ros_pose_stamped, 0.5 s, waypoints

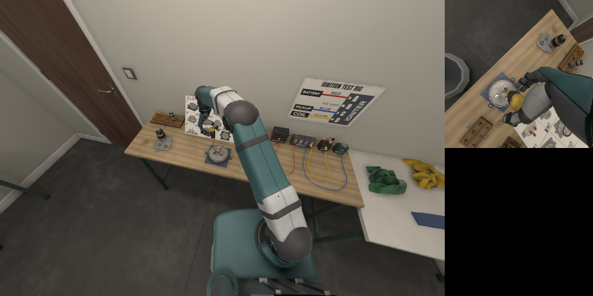R 603 245 278, -12 -59 -80, 17 78 -60, 67, tips 15 6 124, 24 88 125, 6 87 125. Base. Head 1 54. Camera 13 174 925, 59 1 -81, 2 -100 0
pose: {position: {x: 0.6029, y: 0.2445, z: 0.2781}, orientation: {x: -0.101, y: -0.943, z: 0.315, w: 0.032}}
gripper: {position: 0.0667}
thumb: {thumb_x: 0.0147, thumb_y: 0.0057, thumb_z: 0.1241}
index: {index_x: 0.0242, index_y: 0.0877, index_z: 0.1254}
middle: {middle_x: 0.0059, middle_y: 0.0871, middle_z: 0.1250}
base: {forward: 0.0000, left: 0.0000, turn_left: 0.000}
head: {pan: 0.017, tilt: 0.943}

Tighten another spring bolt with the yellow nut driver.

pose: {position: {x: 0.6004, y: 0.2424, z: 0.2779}, orientation: {x: 0.396, y: -0.862, z: 0.287, w: -0.134}}
gripper: {position: 0.0677}
thumb: {thumb_x: 0.0148, thumb_y: 0.0058, thumb_z: 0.1242}
index: {index_x: 0.0242, index_y: 0.0876, index_z: 0.1254}
middle: {middle_x: 0.0059, middle_y: 0.0873, middle_z: 0.1250}
base: {forward: -0.0001, left: 0.0000, turn_left: 0.000}
head: {pan: 0.015, tilt: 0.941}
